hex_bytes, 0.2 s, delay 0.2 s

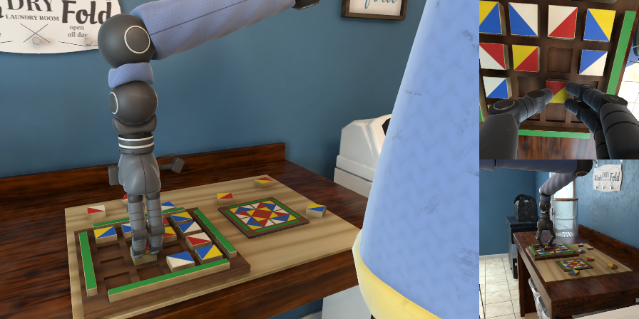R -181 346 601, -1 100 -1, 45 0 -89, 19, tips 0 -22 177, 15 20 179, -15 20 178. Base. Camera 1310, 0 29 96, 100 -1 0

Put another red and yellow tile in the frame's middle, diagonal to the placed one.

7FF8027F9800800800F9D8007E9803800815806800814803800800800
